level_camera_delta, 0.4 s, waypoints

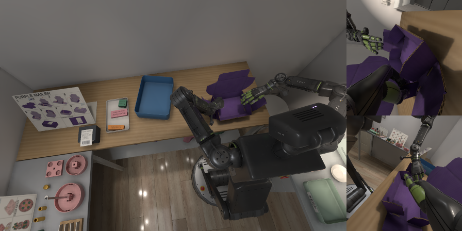R 517 1018 548, -12 96 -25, -98 -16 -13, 1, tips 56 104 75, 22 117 119, 4 122 122, -14 118 118, -37 118 91. L 275 1077 586, -10 76 64, -99 0 -16, 0, tips 16 -38 124, 23 -51 126, 6 -50 125, -10 -43 56, -22 -42 51. Base. Camera 1130, -3 91 41, 100 3 0

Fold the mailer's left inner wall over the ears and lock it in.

R504569481500500500499i500501500m500501500r500500500l500502498 L500504500499500500500t509474487i496519491m499506497r500501500l500500500 B500500500
